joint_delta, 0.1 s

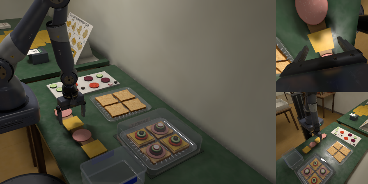R joints 20 46 126 0 9 66, 301 -89 857, -1 0 -100, -100 -6 1, 102. Torso joints 586. Base. Camera -27 -1044 1599, 51 69 -51, 83 -56 6

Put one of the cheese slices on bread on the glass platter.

R500540493502467498500 B500500500
